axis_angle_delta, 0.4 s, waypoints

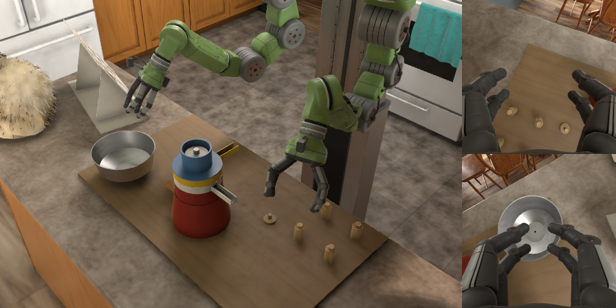R 588 -301 211, 63 -11 -77, -39 -90 -19, 26, tips 19 -21 147, 18 21 147, -18 21 147, -18 -21 147. L 572 320 247, 60 21 -77, 33 -94 0, 95, tips 19 56 146, 18 -55 147, -18 -56 147, -18 56 146. Base. Camera 1249 840 1057, -53 -57 -63, -72 69 -1

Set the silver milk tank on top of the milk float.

right position: 0.4 -5.6 -5.9; rotation: 0.19 -0.24 -0.95 8.7; gripper: 2.6; thumb: 0.0 0.0 0.0; index: 0.0 0.0 0.0; middle: 0.0 0.0 0.0; ring: 0.0 0.0 0.0
left position: 0.0 0.0 0.0; gripper: 9.6; thumb: 0.0 0.0 0.0; index: 0.0 0.0 0.0; middle: 0.0 0.0 0.0; ring: 0.0 0.0 0.0
base: 0.0 0.0 0.0
